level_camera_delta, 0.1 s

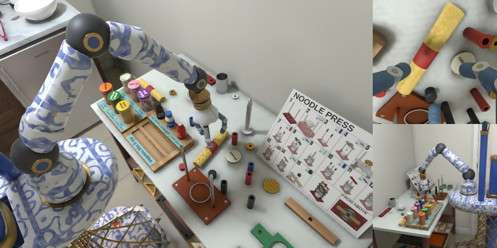R 11 774 580, 15 98 -12, 79 -19 -58, 69, tips 0 -42 146, 37 21 146, -37 21 147. Base. Camera 878, -8 77 64, 99 10 0

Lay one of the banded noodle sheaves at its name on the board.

R504519498499504498501t500500500i500500500m499501500 B500500500
